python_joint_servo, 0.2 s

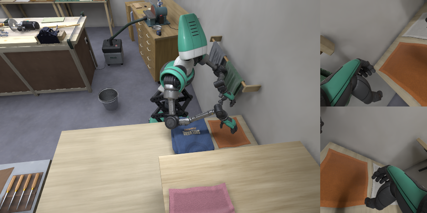R joints 30 39 -10 118 42 -87 12, 520 -235 169, 5 0 -100, 96 27 5, 56, tips 15 11 125, 21 82 126, 4 82 125, -13 83 122, -27 85 109. L joints 67 17 -68 114 23 -114 85, 459 -12 170, 6 1 -100, -96 -28 -6, 55, tips 15 -12 124, 21 -82 125, 4 -82 125, -13 -82 121, -28 -85 109. Torso joints 245. Base. Camera 388 -1013 1126, -31 56 -77, 87 50 2
right.servo_j([0.527, 0.675, -0.178, 2.051, 0.726, -1.515, 0.203])
right.gripper.move(0.056)
right.move_thumb(0.015, 0.011, 0.125)
right.move_index(0.021, 0.082, 0.126)
right.move_middle(0.004, 0.082, 0.125)
right.move_ring(-0.013, 0.083, 0.122)
right.move_little(-0.027, 0.085, 0.109)
left.servo_j([1.172, 0.294, -1.187, 1.985, 0.409, -1.995, 1.492])
left.gripper.move(0.055)
left.move_thumb(0.015, -0.012, 0.124)
left.move_index(0.021, -0.082, 0.125)
left.move_middle(0.004, -0.082, 0.125)
left.move_ring(-0.013, -0.082, 0.121)
left.move_little(-0.028, -0.085, 0.109)
torso.move(0.245)
base.move(0.000, 0.000, 0.000)

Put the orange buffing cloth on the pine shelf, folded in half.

right.servo_j([0.520, 0.678, -0.171, 2.058, 0.729, -1.515, 0.203])
right.move_thumb(0.015, 0.012, 0.124)
right.move_index(0.021, 0.083, 0.126)
right.move_middle(0.004, 0.081, 0.125)
left.servo_j([1.173, 0.290, -1.189, 1.988, 0.408, -2.001, 1.495])
left.move_index(0.021, -0.083, 0.125)
left.move_little(-0.028, -0.084, 0.109)
base.move(-0.003, -0.002, 0.002)
